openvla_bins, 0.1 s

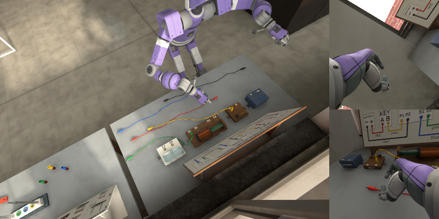R 309 -79 1243, 68 5 73, 44 77 -46, 14, tips 17 27 106, 17 67 107, 7 43 74, -10 40 66. L 756 -408 1141, 67 55 50, -20 -52 83, 14, tips 17 -27 107, 18 -67 108, 6 -44 74, -10 -40 66. Base. Camera 1158, -12 -45 -88

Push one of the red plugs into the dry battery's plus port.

138 127 137 125 120 133 36 128 128 128 128 128 128 128 128 128 128 128 128 128 128 128 128 128 128 36 128 128 128 128 128 128 128 128 128 128 128 128 128 128 128
